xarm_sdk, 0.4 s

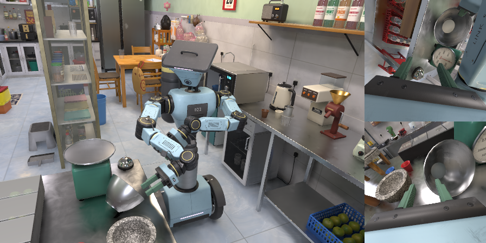R 608 -462 116, 11 -91 -39, -99 -5 -16, 50. L 389 -314 126, 16 -78 -61, 12 -60 80, 64. Camera 1404 -670 780, -84 37 -41, 38 92 4
right.set_servo_cartesian([608.3, -462.2, 116.0, -157.5, -65.1, -107.5])
right.set_gripper_position(386)
left.set_servo_cartesian([389.0, -314.3, 125.6, 127.3, -0.1, 11.3])
left.set_gripper_position(496)

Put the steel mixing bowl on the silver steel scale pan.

right.set_servo_cartesian([610.3, -498.9, 104.4, -158.4, -63.5, -106.7])
right.set_gripper_position(365)
